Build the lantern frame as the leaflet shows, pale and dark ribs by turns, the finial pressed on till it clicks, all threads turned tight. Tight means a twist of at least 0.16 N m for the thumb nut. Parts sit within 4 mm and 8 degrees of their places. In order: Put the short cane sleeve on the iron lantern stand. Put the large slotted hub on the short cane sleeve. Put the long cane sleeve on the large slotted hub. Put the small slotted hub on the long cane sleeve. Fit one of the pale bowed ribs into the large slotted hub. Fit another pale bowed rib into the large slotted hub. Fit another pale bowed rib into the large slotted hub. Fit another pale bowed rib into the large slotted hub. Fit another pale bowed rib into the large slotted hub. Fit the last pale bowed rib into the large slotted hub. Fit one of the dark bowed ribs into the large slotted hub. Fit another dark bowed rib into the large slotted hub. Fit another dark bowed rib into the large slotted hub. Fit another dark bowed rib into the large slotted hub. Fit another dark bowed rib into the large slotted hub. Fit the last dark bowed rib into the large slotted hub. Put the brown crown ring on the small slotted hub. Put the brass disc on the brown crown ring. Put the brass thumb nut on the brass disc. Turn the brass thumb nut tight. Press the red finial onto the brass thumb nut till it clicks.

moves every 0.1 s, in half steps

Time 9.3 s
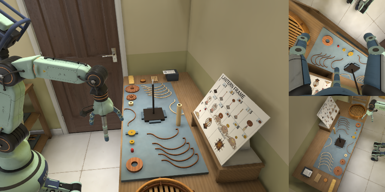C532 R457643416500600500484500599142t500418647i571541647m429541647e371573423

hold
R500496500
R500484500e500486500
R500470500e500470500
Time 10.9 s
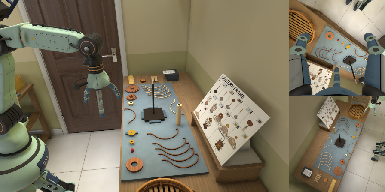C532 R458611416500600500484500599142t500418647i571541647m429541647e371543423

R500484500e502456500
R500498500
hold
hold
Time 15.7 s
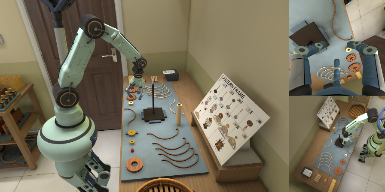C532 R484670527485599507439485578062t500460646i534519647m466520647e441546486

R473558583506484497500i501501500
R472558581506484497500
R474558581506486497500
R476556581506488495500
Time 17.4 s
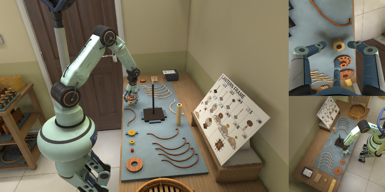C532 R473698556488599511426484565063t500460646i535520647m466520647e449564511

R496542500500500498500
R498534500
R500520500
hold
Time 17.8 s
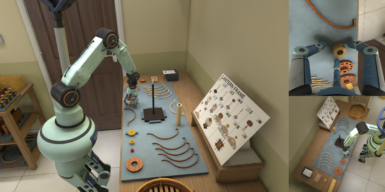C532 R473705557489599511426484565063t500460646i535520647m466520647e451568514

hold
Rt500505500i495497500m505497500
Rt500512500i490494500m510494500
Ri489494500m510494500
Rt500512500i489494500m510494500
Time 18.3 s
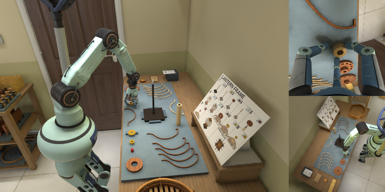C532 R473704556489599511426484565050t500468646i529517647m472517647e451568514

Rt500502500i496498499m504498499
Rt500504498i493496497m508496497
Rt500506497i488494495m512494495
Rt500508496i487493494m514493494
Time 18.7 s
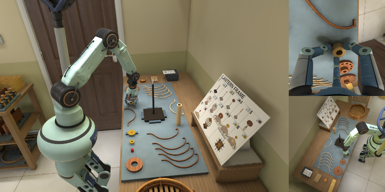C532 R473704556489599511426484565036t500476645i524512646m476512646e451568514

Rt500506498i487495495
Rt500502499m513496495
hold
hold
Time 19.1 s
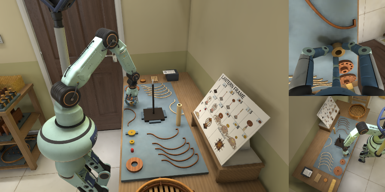C532 R473704556489599511426484565032t500480643i524509645m476510645e451568514

R500482500
R500462498
R504444496
R509432491
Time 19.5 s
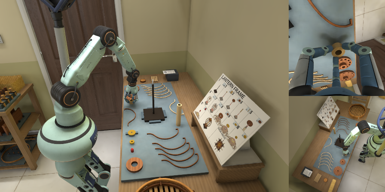C532 R473699556489599511426484565032t500480643i524509645m476510645e449563511

R518418484500504502500
R526412477502506502500
R529406473502504500500
R529404473502504500500
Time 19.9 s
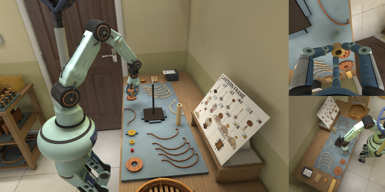C532 R478678552489599513428483567032t500480643i524509645m476510645e443553500

R527404473502504500500
R529404473502504498500
R529406475504504496500
R528408475i487498496
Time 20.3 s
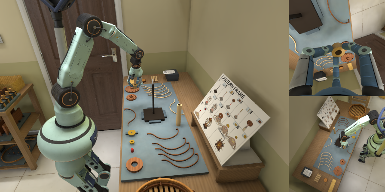C532 R484660547491598515429483569032t500480643i524509645m476510645e436545490

R529408475502504498500m513497496
R533408472502506496500
R541414468502506496500
R550422459500508498500m513498495
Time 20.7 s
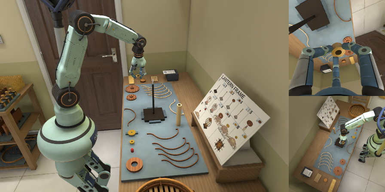C532 R492637540495598517432484571032t500480643i524510645m476510646e431540482

R559440449498512502500
R566458441494514505500
R570476436493514507500
R566488439493514507500
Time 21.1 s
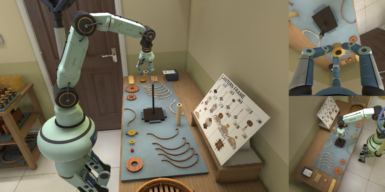C532 R506627527493599515439484578032t500480643i524510646m477510645e435542480

R551496454494512505500
R535498470496508502500
R516498484
R505500493
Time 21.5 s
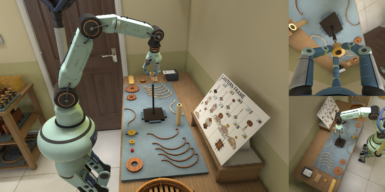C532 R514627520492599513445484582032t500480643i524510646m477510645e441544479

R502500498500500500500i487498495
hold
hold
hold
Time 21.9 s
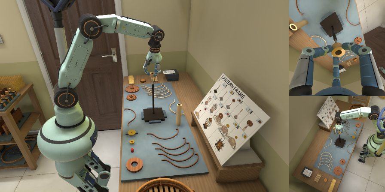C532 R515626520492599513445484582032t500480643i524509645m476510645e441544479

hold
hold
R498500500
hold
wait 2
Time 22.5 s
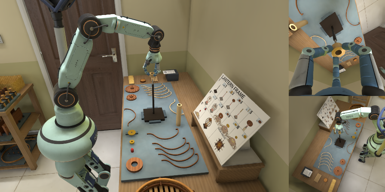C532 R514626520492599513445484582032t500480643i524509645m476510645e441544479

R502514502502500502500
R502528502504500504500
R502536502
R500536502i487499496
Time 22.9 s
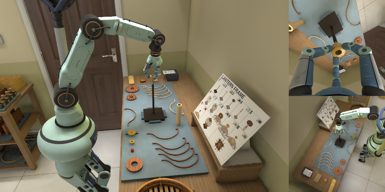C532 R515631520490598515445482582032t500480643i524509645m476510645e443546479

R498538502
R498538500
R500532500
R500526500
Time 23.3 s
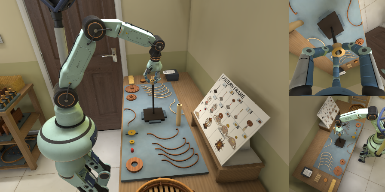C532 R514640520490598515445482582032t500480643i524510645m476510645e445547480

R500520500
R500516500
R500512500
hold
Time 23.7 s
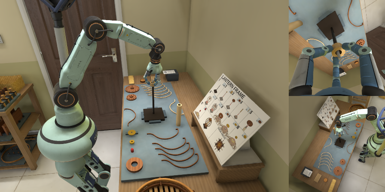C532 R514643520490598515445482582032t500480643i524510645m476510645e446548481

hold
hold
R502512498511500507500m514499496
R502528498521500512500
R504538496526500517500
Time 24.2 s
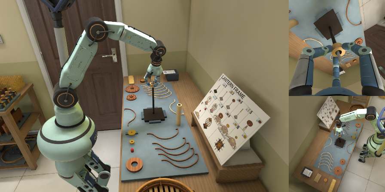C532 R514646520486596522446474580032t500480643i524510645m476510646e449549480

R502542496528500519500m514498495
R502546498524500516500
R502550500517500510500
R500564500
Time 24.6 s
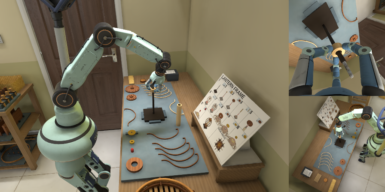C532 R515656520475589538450454574032t500480643i524510645m476510646e457556477

R498578500
R498586502
R498588502
R498588502
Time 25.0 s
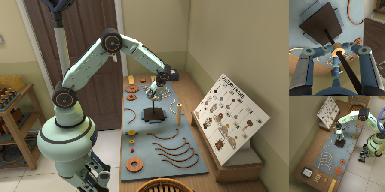C532 R515671520474588539450453573032t500480643i524510645m476510646e465563479

R498586500
R498584500
R498580502500502500500
R500564502
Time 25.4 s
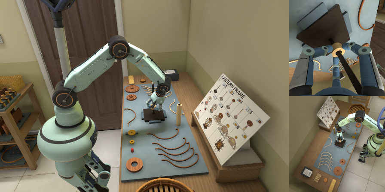C532 R514691520474588539451453573032t500479643i524510645m476510646e472573481

R500546502
R498532502
R498526500
R498516500
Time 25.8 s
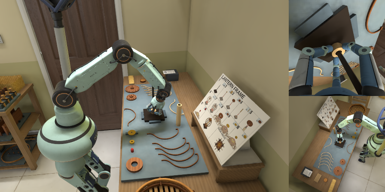C532 R515699520474588539451453574032t500479643i524510645m476510646e475578481

R498508502
hold
hold
hold
Rt500501500i493499498m507499498
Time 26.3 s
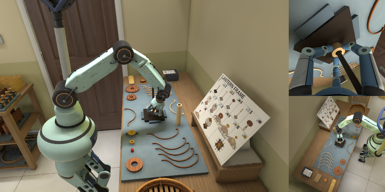C532 R514700520474588539451453574032t500479643i524510645m476510646e476578481

Rt500499500i499500500m501500500
Rt500498500i502501500m498501500
Rt500496500i503502500m497502500
Rt500490501i507506500m493506500
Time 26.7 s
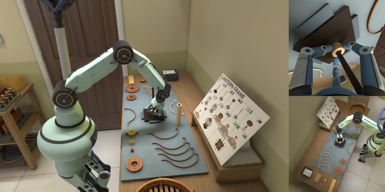C532 R514700520474588539451453574038t500476643i527511646m474511646e476578482

Rt500488502i507507500m493507500
Ri505506501m495506501
Rt500490503i502504501
Rt500489504
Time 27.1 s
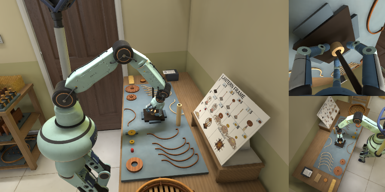C532 R514700520474588539451453574053t500470644i532518647m468518647e475578482

Rt500487504
R502504498t500486504
Rt500485503
Rt500484503
Rt500483503
Rt500482503
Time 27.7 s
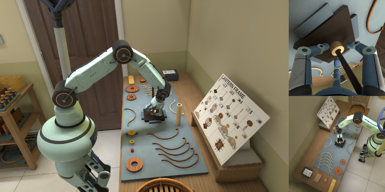C532 R514699520475589539451454574054t500468645i532518647m468518647e475578482

R504498496t500482503
R507484489t500481503
R512466481t500484503
R517446472t500491501
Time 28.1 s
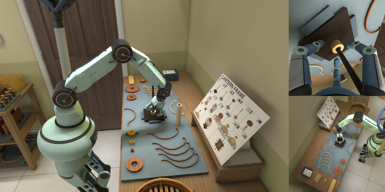C532 R516696518475589539451454574066t500451648i532518647m468518647e474576480

R517440474t500507499
R512454481t500513498
R509472487
R505486493t500507499
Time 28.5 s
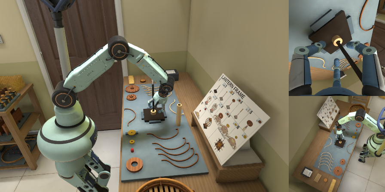C532 R518686514475589539451453574061t500459647i532518647m468518647e472571477

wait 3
R500500500
hold
hold
Rt500496501i503502501m497502501
Rt500478502i519511502m481511502
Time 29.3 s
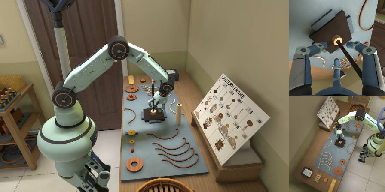C532 R519685513474588539451453574059t500462647i533519647m467518647e472571477

Rt500451496i542525496m458525496
Rt500438483i552530486m448530486
Rt500451479i547527479m453527479
Rt500472483
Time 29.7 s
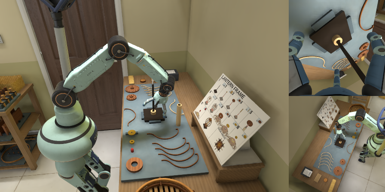C532 R519685513474588539451453574142t500409640i575544643m425543643e472571477

hold
hold
Ri501501499
Rt500499498
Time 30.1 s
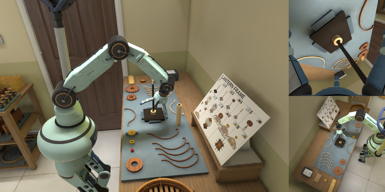C532 R519685513474588539451453574142t500391628i596555629m405555629e472571477

Rt500500499
R500490500t500512509i488493508m512494508
R500470500500500496500t500512510
R498444500497500492500t500511509i489494508m511494509
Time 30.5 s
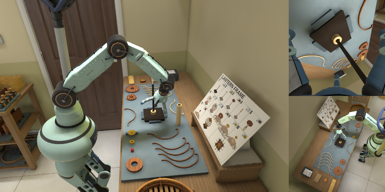C532 R519683513475589539451454574142t500396632i590552633m410552632e470568476

R498420500497498490500t500506504i496498502m503498502
R498402502497500488500t500502501i498499502m502498502
R498394502496500484500t500505503i493496504m507495504
R498392500496500482500t500501500i499499501m503498502
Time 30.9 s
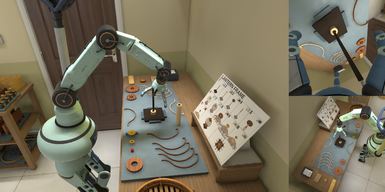C532 R519662514484592537446461575142t500405638i582548638m417547638e458556475

R498392500496500482500t500504503i494496504m508495505
R497392508496500482500t500498499i503502499m498502499
R494396521496498482500t500502502i497498502m503499502
R486408540496494484500t500499499i502501499m497502498
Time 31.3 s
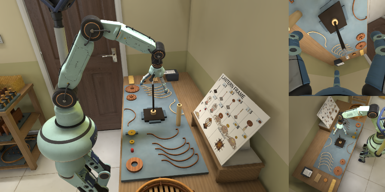C532 R519639515497594534441471576142t500406639i581547640m421546641e443545474

R473432565497488488500m498501499
R465456586497484494500
R462480597496482498500
R460494601496480498500
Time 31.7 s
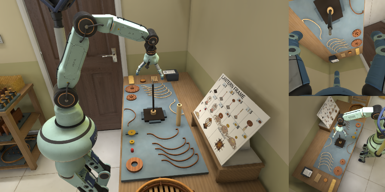C532 R511628532499595531432477570142t500406639i581547639m419547640e436542478

R462500601496480498500
R461500603498480498500
R461500603498480498500
R461500603498482498500
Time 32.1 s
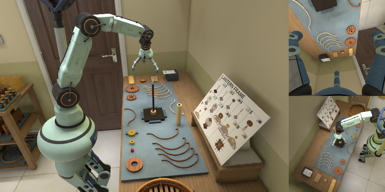C532 R503628554497596527422481559142t500406639i581547639m419547640e437544487

R460500601500484496500
R461504603499484494500
R463512603500486496500
R464528598496488498500
